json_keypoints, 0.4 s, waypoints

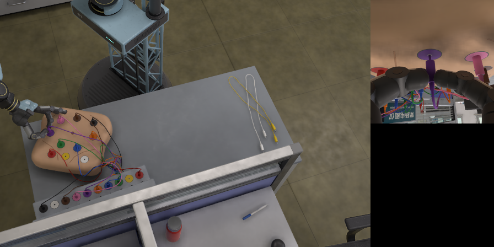R 634 238 113, -30 57 -76, -93 -36 9, 5, tips 0 -16 157, 30 95 176, 0 12 160, -30 95 176. Base. Camera 951 1187 1811, -39 -28 -88, -67 74 6
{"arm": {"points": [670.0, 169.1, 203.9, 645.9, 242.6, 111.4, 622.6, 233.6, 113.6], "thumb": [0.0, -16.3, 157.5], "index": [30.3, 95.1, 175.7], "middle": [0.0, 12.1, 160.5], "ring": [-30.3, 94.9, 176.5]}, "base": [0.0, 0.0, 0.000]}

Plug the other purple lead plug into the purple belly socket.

{"arm": {"points": [669.8, 170.5, 204.8, 643.6, 240.4, 110.3, 625.1, 233.1, 112.1], "thumb": [0.0, 1.8, 145.5], "index": [30.3, 98.1, 174.7], "middle": [0.0, -13.9, 142.6], "ring": [-30.3, 97.9, 174.5]}}
